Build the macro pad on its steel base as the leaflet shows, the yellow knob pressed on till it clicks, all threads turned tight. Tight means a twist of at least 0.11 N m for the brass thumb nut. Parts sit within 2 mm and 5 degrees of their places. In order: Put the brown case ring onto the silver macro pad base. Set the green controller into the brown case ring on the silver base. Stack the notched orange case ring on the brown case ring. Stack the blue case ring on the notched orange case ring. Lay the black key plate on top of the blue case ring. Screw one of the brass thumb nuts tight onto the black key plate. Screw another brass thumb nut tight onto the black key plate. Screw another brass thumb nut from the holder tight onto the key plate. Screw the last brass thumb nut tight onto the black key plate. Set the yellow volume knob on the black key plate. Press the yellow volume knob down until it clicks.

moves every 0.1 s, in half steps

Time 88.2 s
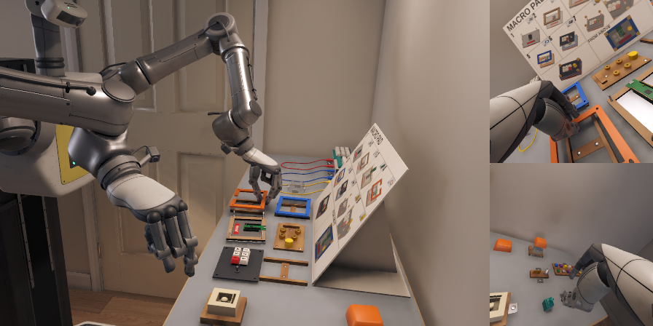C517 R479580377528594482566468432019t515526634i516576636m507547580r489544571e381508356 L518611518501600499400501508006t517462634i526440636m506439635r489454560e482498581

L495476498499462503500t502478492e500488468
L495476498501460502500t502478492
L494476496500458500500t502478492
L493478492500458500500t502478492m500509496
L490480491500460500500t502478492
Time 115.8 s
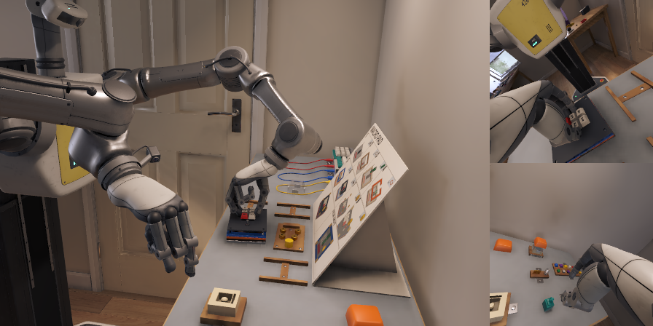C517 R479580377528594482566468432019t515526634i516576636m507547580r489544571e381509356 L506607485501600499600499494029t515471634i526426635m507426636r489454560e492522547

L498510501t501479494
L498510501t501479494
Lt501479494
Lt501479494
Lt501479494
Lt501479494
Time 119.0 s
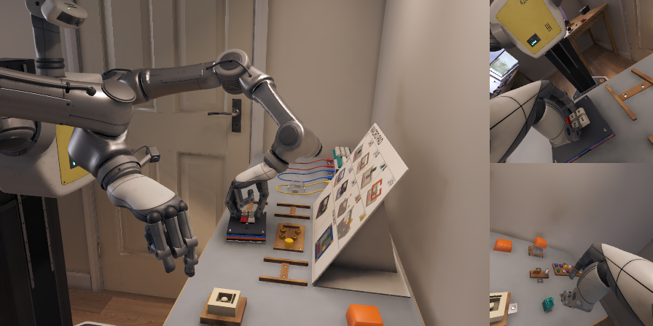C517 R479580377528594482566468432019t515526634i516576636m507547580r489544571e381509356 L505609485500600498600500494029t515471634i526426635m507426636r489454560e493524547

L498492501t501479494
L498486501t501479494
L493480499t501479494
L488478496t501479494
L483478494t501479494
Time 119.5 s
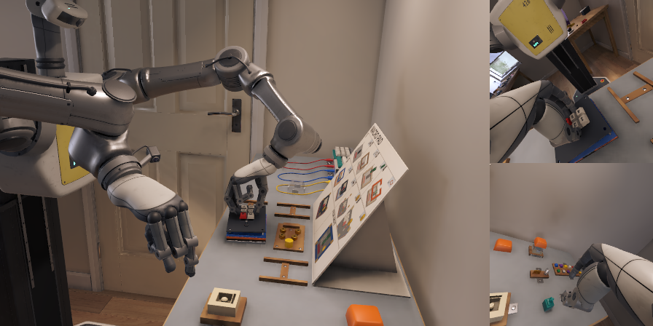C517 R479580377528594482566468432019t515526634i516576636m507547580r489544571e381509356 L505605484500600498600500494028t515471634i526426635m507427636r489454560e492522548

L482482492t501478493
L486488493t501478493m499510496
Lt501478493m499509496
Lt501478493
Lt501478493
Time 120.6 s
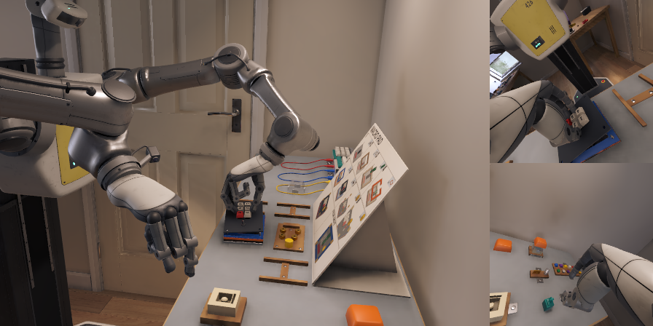C517 R479580377528594482566468432019t515526634i516576636m507547580r489544571e381509356 L503603483500600498600500494028t515471634i526426635m507428635r489454560e492520547

L500502506491502504500t501478493
L502502506489502505500t501478494
L502504506487504505500t500479494i498510498
L503506507487504505500t500479494
L503504507487504505500t500479494
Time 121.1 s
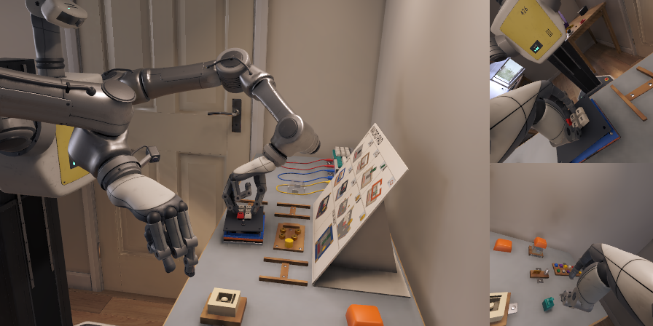C517 R479580377528594482566468432019t515526634i516576636m507547580r489544571e381509356 L503605483496599488600503491028t515471634i525426635m507427635r489454560e493524552

L502502506489502505500t500479493
L502504506489502505500t500479493
L502504506491502504500t500479493
L500502504493502503500t500479494
L499500503t500479494i499511497
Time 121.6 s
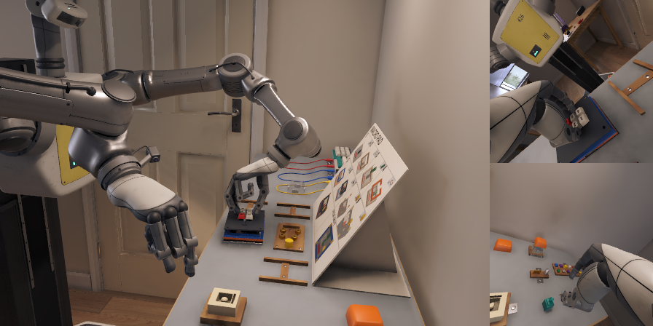C517 R479580377528594482566468432019t515526634i516576636m507547580r489544571e381509356 L504606484492598480599506489028t515471634i525426635m507427635r489454560e494527555

Lt500479494
L499498503t500479494
Lt500479494
Lt500479494
Lt499479494
L498498501504502498500t499479494
L498498501508502499500t499479493m500509497e498494473
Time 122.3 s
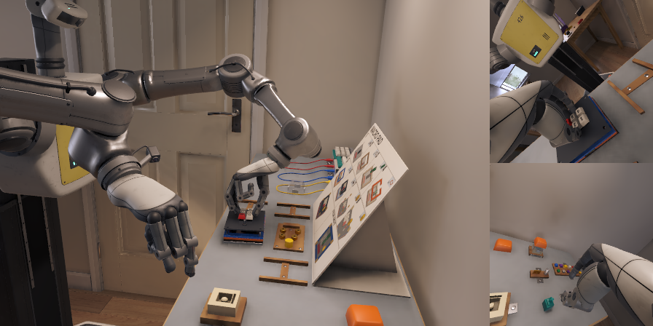C517 R479580377528594482566468432019t515526634i516576636m507547580r489544571e381509356 L504606484492598480599506488028t515471634i525426635m507428635r489454560e494527555

L498498501508502499500t499478493
L496502502t499479493
L496504502t499479494
L497506503t499479494
L499506503t499479494
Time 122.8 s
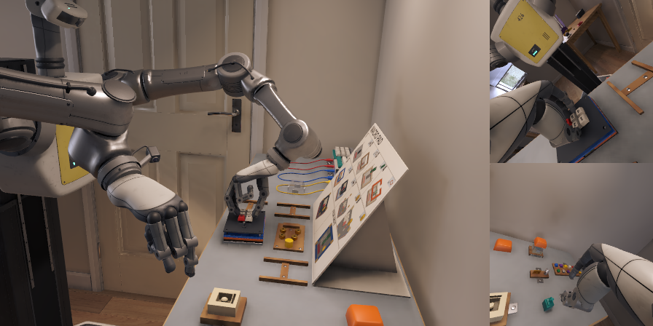C517 R479580377528594482566468432019t515526634i516576636m507547580r489544571e381508356 L504607484492598484599506487028t515471634i525426635m507427635r489454560e494527552

L499506503t499479494
Lt499479493
Lt499479493
Lt499479493
Lt499479494
Lt499479494
L499502503t499479494
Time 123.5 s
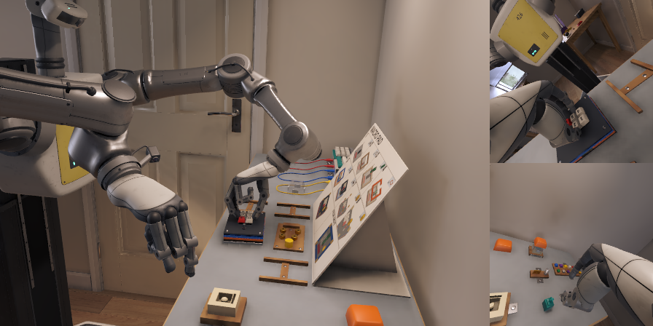C517 R479580377528594482566468432019t515526634i516576636m507547580r489544571e381508356 L504608484492598484599506487028t515471634i525426635m507427635r489454560e494527552

L499506503t499485496i499507498m500506498
Lt500496499i500502499m500502499
L496500502t500501500i500499500m500499500
hold
Li500499500m500499500
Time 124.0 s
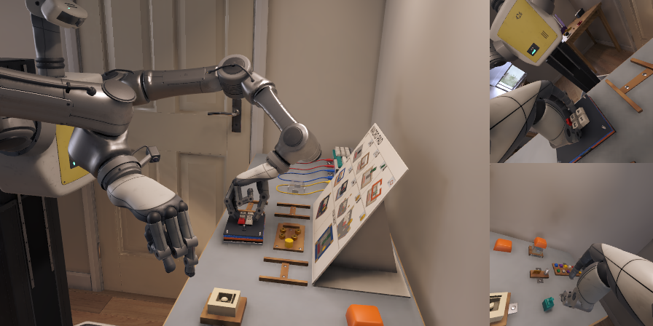C517 R479580377528594482566468432019t515526634i516576636m507547580r489544571e381508356 L504609484492598484599506487032t515473634i526424635m507426635r489454560e494528552

Lt500501500i500499500m500499500
Lt500503500i500496500m500496500
Lt499508500i500493500m500492500r500501504
Lt499506500i500495500m500494500r500503507
Li500498500r500503507
Li500501500r500501506
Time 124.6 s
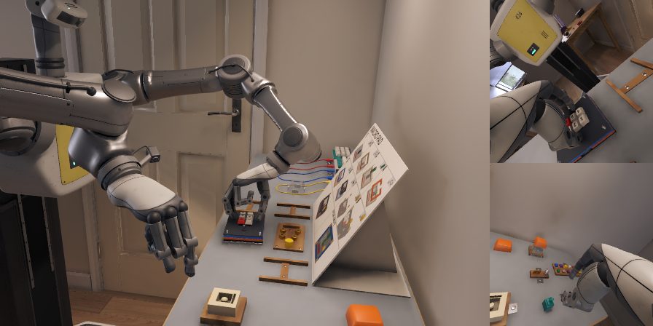C517 R479580377528594482566468432019t515526634i516576636m507547580r489544571e381508356 L504609484492598484599506487045t514480634i526418635m507419635r489456566e494528552

Lr500500504
Lr500500503
hold
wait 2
Rt499495501i501506501m500500505
Rt497484502i502514502m499505524
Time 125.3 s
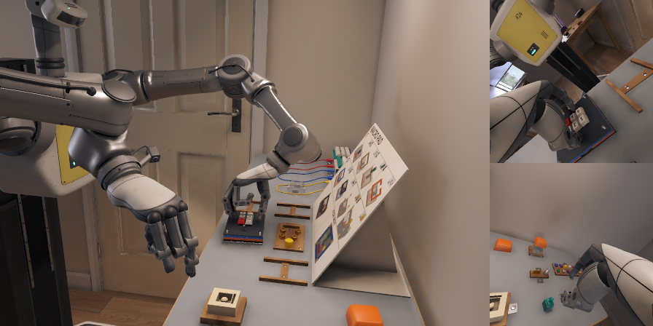C517 R479580377528594482566468432024t514523635i517580636m507547584r489544571e381508356 L504609484492598484599506487045t514480634i526419635m507419635r489457571e494528552

Rt496477501i505523501m498529546
Rt496475499i505529498m497552547
Rt497483498i506521497m501558527
Rt498489498i505511498
Rt499493499m503517500
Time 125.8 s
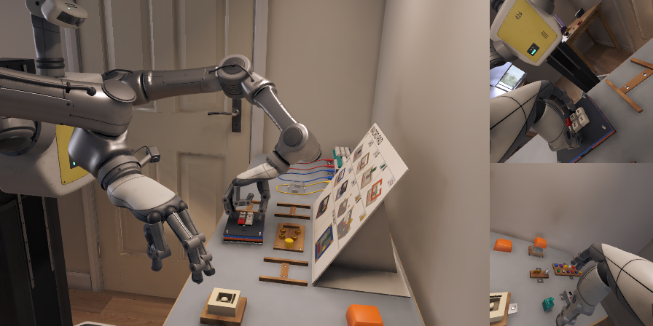C517 R479580377528594482566468432101t509493634i525612635m506610636r489544571e381508356 L504609484492598484599506487045t514480634i526419635m507419635r489457571e494528552

Rt499495499
R500498506t500503500i500496501m500497500 L499494503
R508500525500494500500t501508501i500492501m500493500 L499480503
R520502548500488500500t502511500i500490500m500490499 L499462503499502498500
R532504573500480500500t501508500i500490499m500490499 L498446505500510496500
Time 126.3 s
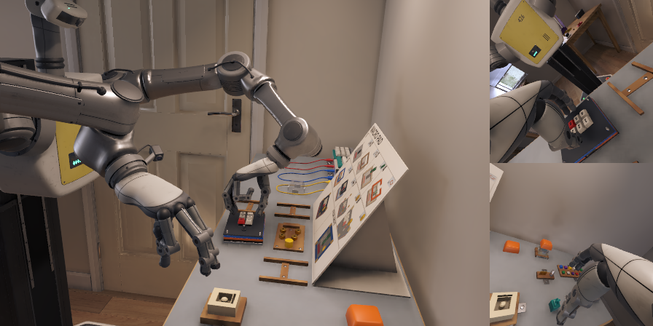C517 R482581383529594484570468436086t510501636i525602636m507603635r489544571e385507356 L504604484492598484599505486045t514480634i526419635m507419635r489457571e493526552

R541504591500476500500i500490500m500489500 L499434513501518493500
R544506599500472500500t501503499i500490500m500489501e592472530 L500426532504526488500
R544506603500472500500t501506500i500490500m500489500 L502426553505532485500
R544504603500472500500t501509500i500490500m500489500 L504444578505538485500
R544506603500472500500t502510500i500490500m500490500 L506466595507538486500
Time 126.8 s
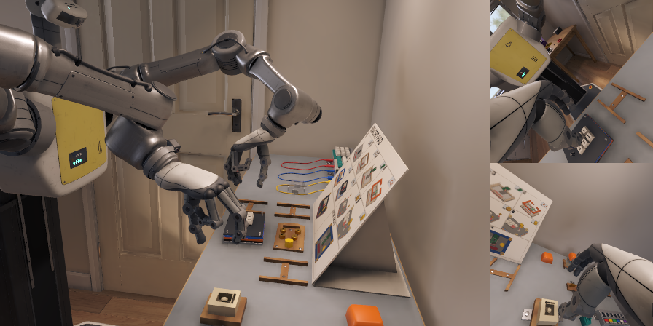C517 R493583408531595491583468454060t512509634i525586636m507586635r489544571e407501364 L506589496500599488592495461045t514480634i526419635m507419635r489457571e490511557

R546508602499472498500t502511500i500489500m500489500 L508482605507538486500e483456548
R546508602499472498500t502511500i500489500m500489500 L508488605509538485500e481458549
R546506602499474498500t502510500i500489500m500489500 L508490605510538487500e480462551
R546504602499476498500t502510500i500495500m500495500 L506490605510538487500
R546506602499478498500t502510500i500495500m500495500e580500560 L507490607512538487500
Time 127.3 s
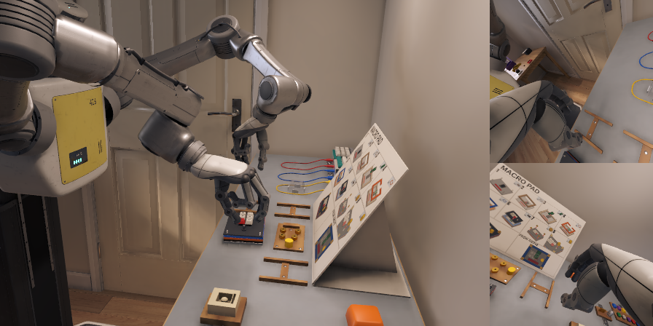C517 R506585434533594497591467474030t514526634i525571636m507571635r489544571e429499376 L508586522509599493573488432045t514480634i526419635m507419635r489457571e484500571

R543506601499478498500t500503500i500499500m500499500e575502562 L509490607512538487500
R543506601501478497500t500502499i500495499m500496499r500500499e570506562 L508490605513536488500
R545506600501478497500t500500501i500498500m500499500r500500501e567510564 L508490605513536488500
R545508600499478498500t500503500i500499500m500499500r500500501 L506492605514538488500
R545508600498478496500t501504500 L508492605515538490500
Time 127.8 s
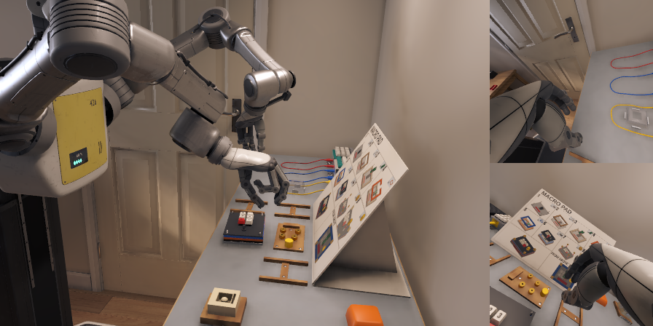C517 R518588460534594502594466493022t515530634i525568635m507568635r489544572e447500392 L511584549519598498545489411045t514480634i526419635m507419635r489457571e476493588

R544514599498478496500i500499500m500498500r500500499 L508490605517538489500e464482556
R543528590498478496500t500506499i500497499m500496499r500500498 L507492603517536489500e461484557
R536552572498478496500t500499500i500501500m500501500r500500499 L505490602518536491500e460500572
R522570549500480496500t500500501m500502500r500500501 L507492603518536491500e460514581
R510564524500486496500r500500501 L506492601518534491500
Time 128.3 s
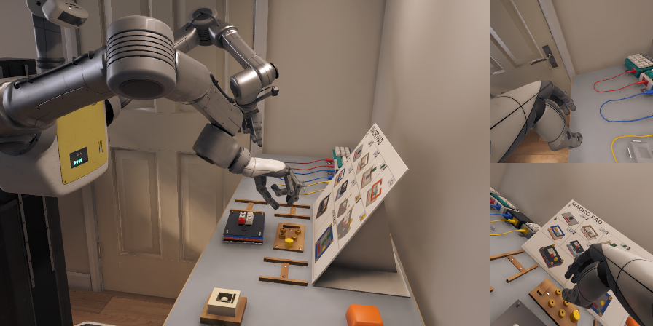C517 R527599480535593507593464510019t516533634i525568635m507568635r489543571e460509406 L514582575527596503514499401045t514480634i526419635m507418635r489457571e465491607

R502546506501490497500 L505492593516532491500e454518573
R498524496 L503492570515526494500e463526563
L500494548511518495500
L499498524
hold
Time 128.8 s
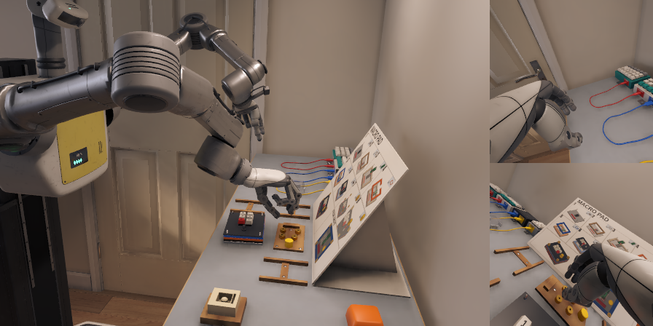C517 R527604480535593508592464513019t516533635i525568635m507568635r489544571e462515406 L515580589532595506497507400045t514480634i526419635m507418635r489457571e455495621

L499498498
hold
R497498499
hold
R497498497
L496496495
hold
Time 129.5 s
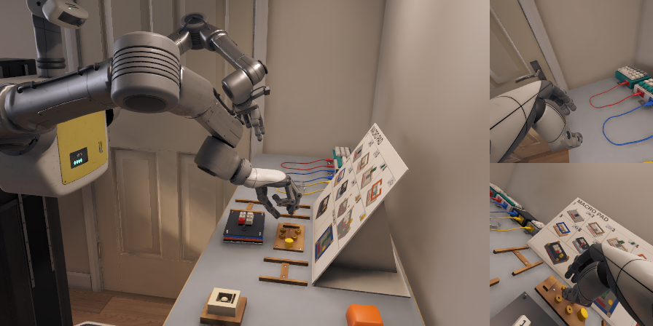C517 R527604480536593508592464513019t516533635i525568635m507568635r489544571e462515406 L516580589532595506498508400045t514480634i526419635m507418635r489457571e455495621

hold
hold
R497500499
R498502496497500508500
R500506496495500515500 L497498499
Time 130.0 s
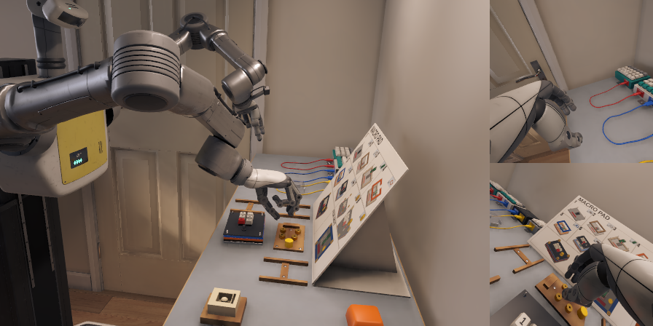C517 R527605479532594507593467513019t516533635i525568635m507568635r489544571e462514406 L515580589532595506498508400045t514480634i526419635m507418635r489457571e456495621

R504508498495500524500
R504514498492500533500
R504512498493500535500
R504512500492500533500
R504512498495500526500e510496530
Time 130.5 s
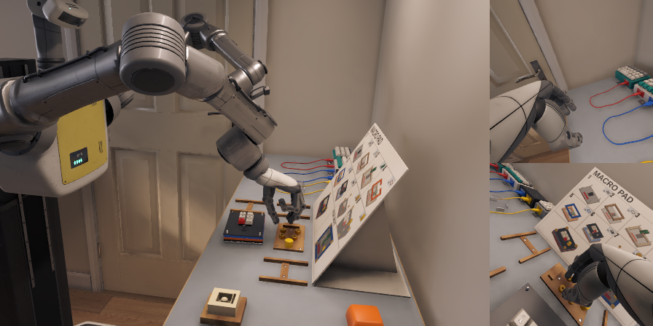C517 R528609479506600500599494515019t516533635i525568635m507568635r489544571e463508414 L515580589532595506498508400045t514480634i526419635m507418635r489457571e456495621

R502512499498500516500e508502520
R498518496499500509500
R497522497
R497524497
R497522499
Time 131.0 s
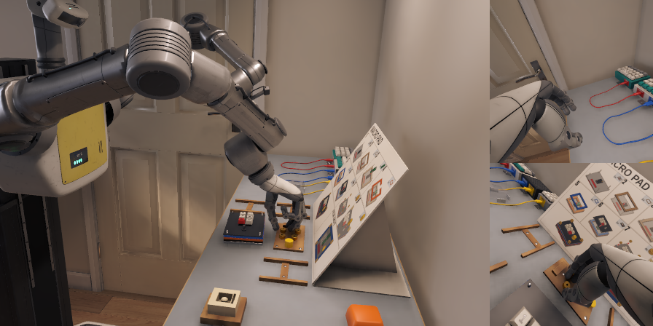C517 R528614479500600500599500515019t516533635i525568635m507568635r489544571e465510417 L515580589532595506498508400045t514480634i526419635m507418635r489457571e456495621

R497514499
hold
hold
Rm500502501
hold
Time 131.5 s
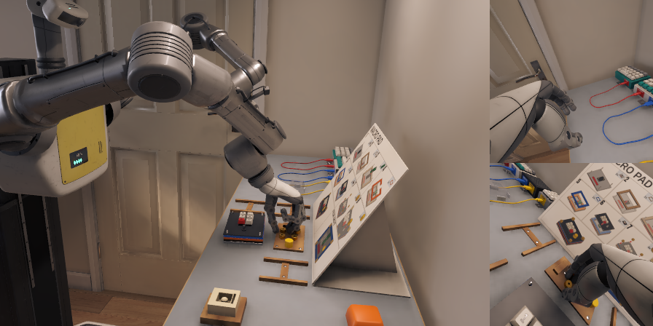C517 R528615479500600500599500515018t516533635i525568635m507567634r489544571e465511417 L515580589532595506498508400045t514480634i526419635m507418635r489457571e456495621

hold
Rm500503502
Rt501505500i500497500m500498501
Rt501506500i500495500m500496501
Rt501506500i500495500m500495500
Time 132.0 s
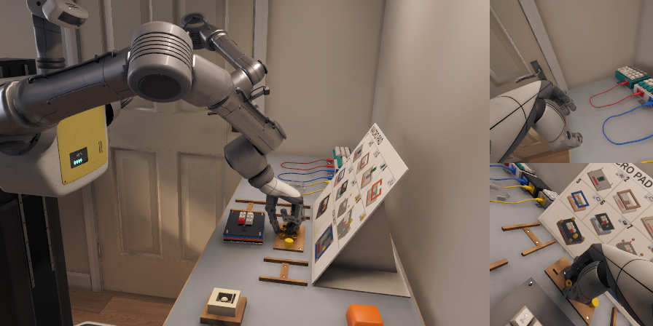C517 R528615479500600500599500515012t516537635i525565636m507564636r489544571e465511417 L515580589532595506498508400045t514480634i526419635m507418635r489457571e456495621

Rt501506500i500495500m500494500
Rt500502499m500494499
Rt501505498i500498499m500498499
Rt501510497i499497499m500498498r500500498
Rt502515495i499496498m500497497r500500497
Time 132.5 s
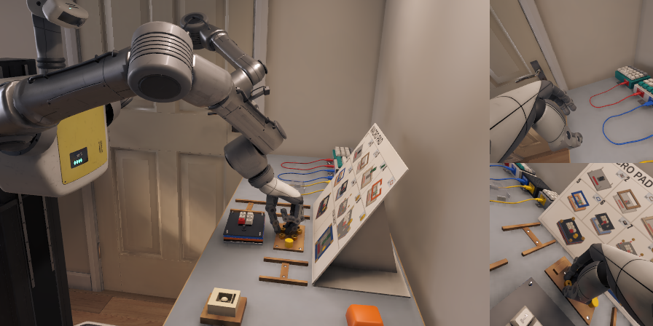C517 R528615479500600500599500515009t516537635i526563636m507561635r489544571e465511417 L515580589532595506498508400045t514480634i526419635m507418635r489457571e456495621

Rt502515496i499495498r500500497
Rt501513496i499493498m500495498r500500497
Rt501511496r500500497
Rt501511496r500500497
Rt501511496r500500497
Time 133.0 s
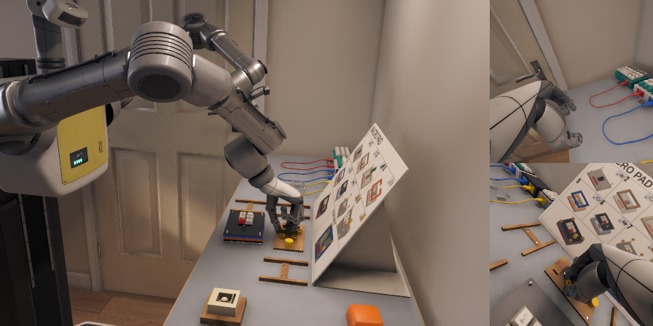C517 R528615479500600500599500515007t517540634i526564636m507561635r489544565e465511417 L515580589532595506498508400045t514480634i526419635m507418635r489457571e456495621

R497492499t501512497i498493497r500501497
R497482499t501512497r500501497
R497466497t501512496
R491454495t501512496r500501498
R477446481t501512496
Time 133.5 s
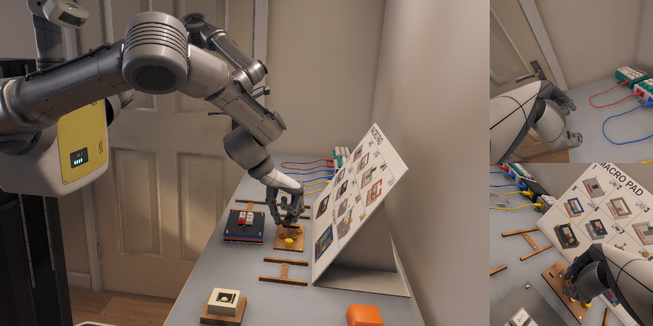C517 R527608479500600500599500515007t517539634i526564635m507561635r489545561e463507416 L516580589532595506498508400045t514480634i526419635m507418635r489457571e456495621

R457444463t501512496r500501499
R439454445t501512496r500501499
R427472437t501512496
R438496448501498502500t501512496
R461518468t501512496e488502477
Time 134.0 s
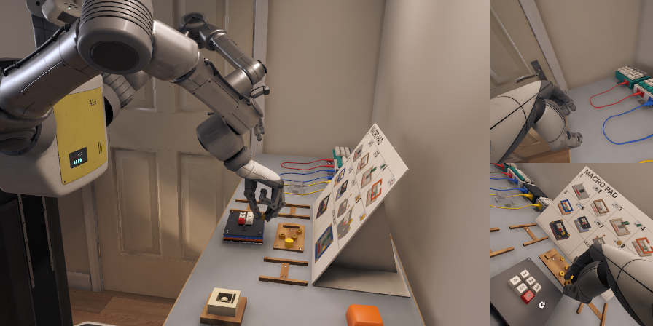C517 R513601466501600501599499515007t517539634i526564635m507561635r489546560e453499403 L515580588532595506498508400045t514480634i526419635m507418635r489457571e456495621

R484524487t501512496
R494514496t501512496
Rt501512496
Rt501512496
Rt501512496
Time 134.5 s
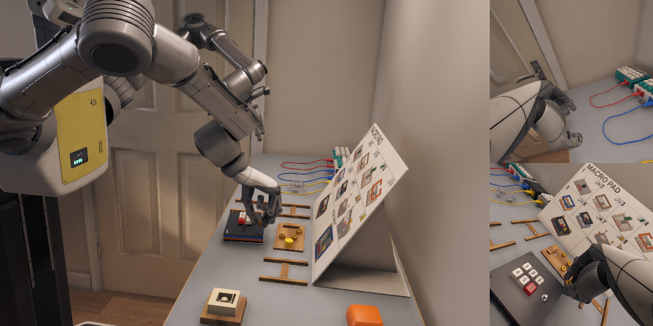C517 R512604465500600500599500515007t517539634i526564635m507561635r489546560e453499402 L515580589532595506498508400045t514480634i526419635m507418635r489457571e456495621

Rt501512496
Rt501512496
R499500498t501512496
Rt501512496
R497500499t501512496
Rt501512496
Rt501512496
R497500499t501512496
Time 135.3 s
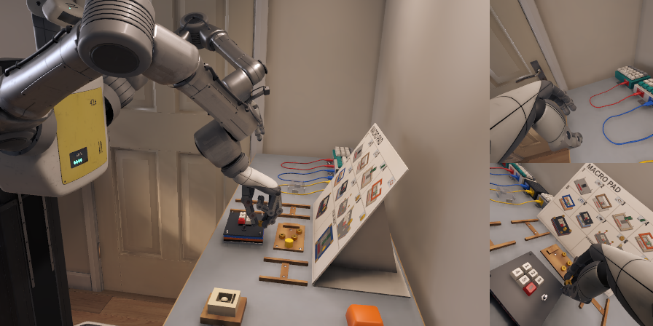C517 R512604465500600500599500515007t517539634i526564635m507561635r489546560e453499402 L515580589532595506498508400045t514480634i526419635m507418635r489457571e456495621

R497510499t501512496
R497518499t501512496
R499518498t501511496
R499510498499500498500t501511496
R497508497t501512497
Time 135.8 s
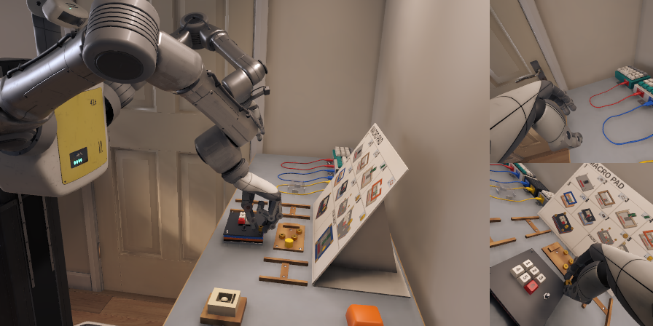C517 R513608465500600500599500515007t517539634i526564635m507561635r489546560e455502402 L516580589532595506498508400045t514480634i526419635m507418635r489457571e456495621

R495506498t500512497
R497508499t501512497
R499506498t501512496
R499504498t501512496
Rt501513496m500497499
Rt501513496
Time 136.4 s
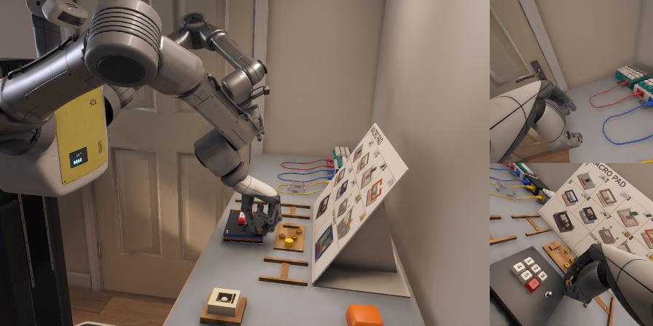C517 R512610465500600500599500515007t517539635i526563635m507561635r489546560e455503402 L515580589532595506498508400045t514480634i526419635m507418635r489457571e456495621

Rt501513496
Rt501513496
R499504498t501513496
R499506498t501513496
R499504498500502500500t501513496
R499504498500504500500t501513496
R500504500500506500500t501513496
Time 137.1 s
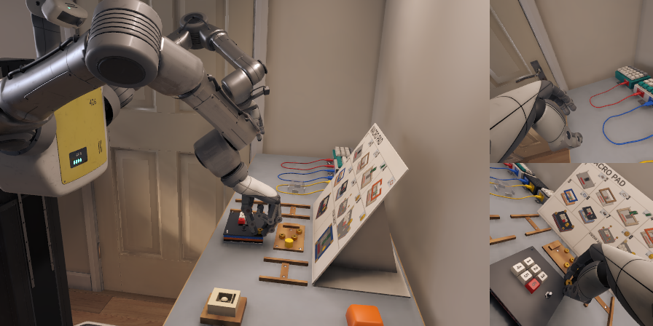C517 R512610465501600500599499514007t517539635i525563635m507560635r489546560e456504403 L515580589532595506498508400045t514480634i526419635m507418635r489457571e456495621

R498504501t501513496
R497504499t501513496
R496504500500502500500t501513496
R497504497t501513496
R497504497500500500500t501513496
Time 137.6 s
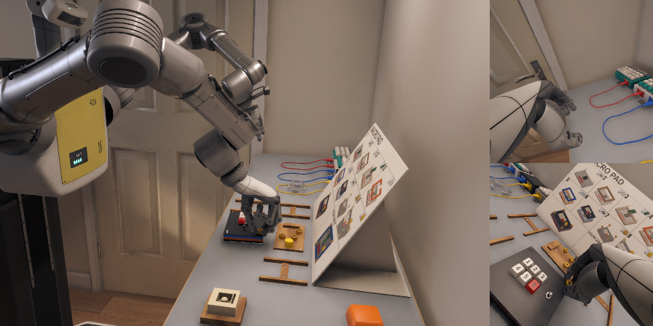C517 R512610465501600500599499512007t517539635i525563635m507561635r489546560e456504403 L515580589532595506498508400045t514480634i526419635m507418635r489457571e456495621

R497504497500498500500t501513496
R498504496500496500500t501513496
R499504498500496500500t500513496
R499504498500496500500t500513496
Rt500513496
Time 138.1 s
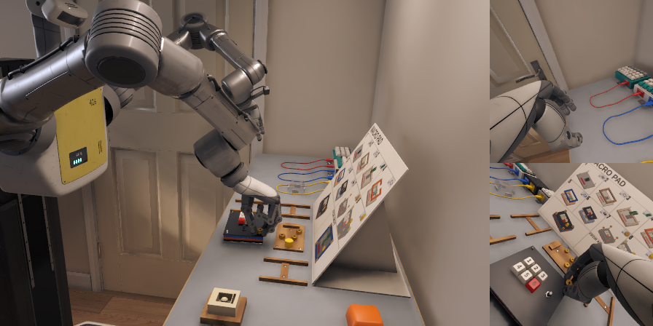C517 R512610465501600500599499515007t517539635i526563635m507560635r489546560e456504402 L515580589532595506498508400045t514480634i526419635m507418635r489457571e456495621

Rt500513496
Rt500513496
Rt500513496
R497502499t500513496
R497492499t500513496
R499480498501500502500t500513496
R499472498t500513496
R499468498t500513496i499493498
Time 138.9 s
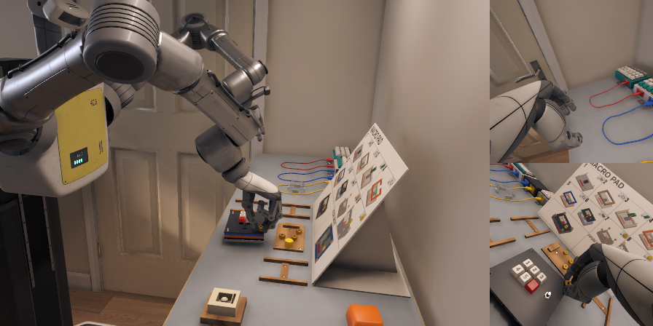C517 R512607465500600500599500515007t517539635i526564635m507561635r489546560e454502402 L516580589532595506498508400045t514480634i526419635m507418635r489457571e456495621

R497478497t500512496
Rt500512496
Rt500512496m499496498
Rt500511496
R497502499t500511496
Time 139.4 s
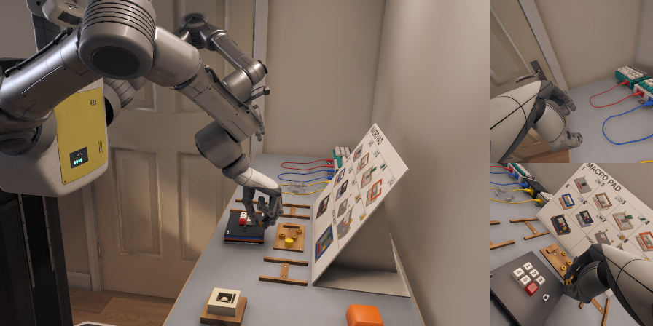C517 R513605465500600500599500515006t517540634i526564636m506561635r489546560e453500402 L516580589532595506498508400045t514480634i526419635m507418635r489457571e456495621

R498510496500498500500t500511496
R500520494t500511497e510514503
R501520493t500511497e510514503
R500514496t500511497e507512501
R498508496t500511496i498492497e504510500
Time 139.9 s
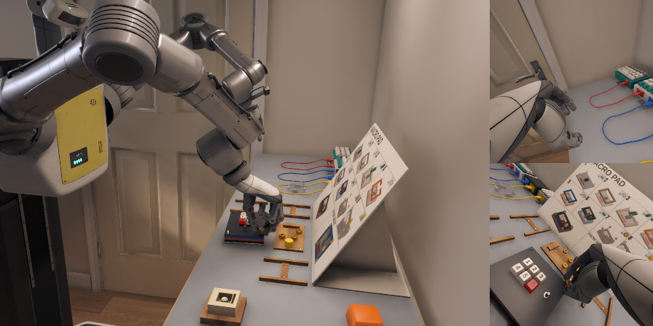C517 R513609464499600500599501516006t517540634i526564635m506561635r489546560e455502402 L515580589532595506498508400045t514480634i526419635m507418635r489457571e456495621

R497508497t500511496e505508502
R498510496t500512497m500497499
R499510498t500512496
Rt500512496m500499500
Rt500513496
Rt500512496
Rt500512496
Rt500512496
R500508496t500512496
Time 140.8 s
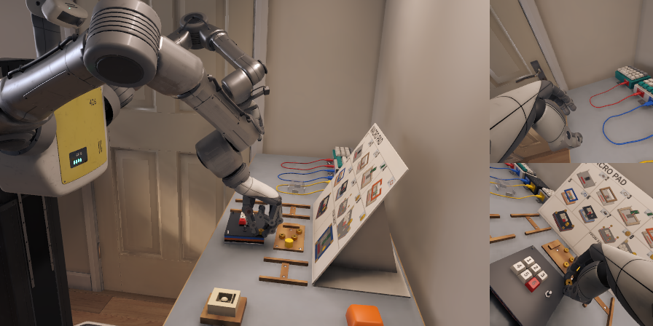C517 R513610465500600500599500516006t517539634i526563635m506559635r489546560e455503402 L515580589532595506498508400045t514480634i526419635m507418635r489457571e456495621

Rt500512496
R500510496500502500500t500513496
R501510497500504500500t500512497
R499510498500504500500t500513496
R499510498500504500500t500513496
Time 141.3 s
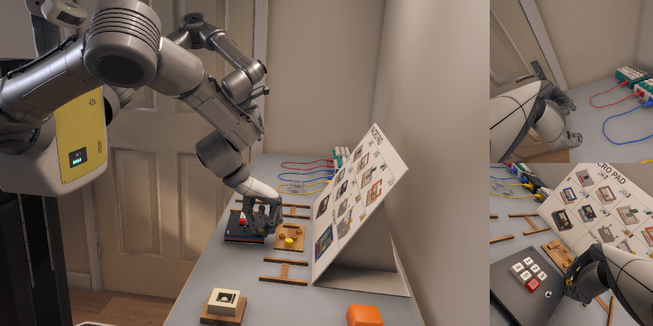C517 R513610465499600500599501514006t517539634i526563635m506559635r489546560e456504402 L515580589532595506498508400045t514480634i526419635m507418635r489457571e456495620

R497510497t500513496
R497510497499502498500t500513496
Rt500512496
R498510496t499512497
R498510494500500500500t499512497
